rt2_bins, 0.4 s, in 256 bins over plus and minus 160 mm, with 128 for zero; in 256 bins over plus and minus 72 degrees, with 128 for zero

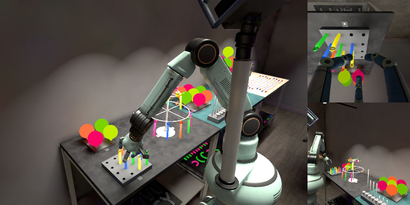R 330 383 950, 38 1 -92, 45 87 19, 54, tips 0 -25 147, 21 12 147, -49 28 147. Base. Camera -279 831 1579, 64 -64 -42, -69 -72 4

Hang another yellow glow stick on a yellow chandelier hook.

0 128 128 128 128 128 128 159 128 128 128 128 128 128 128 128 128 165 118 129
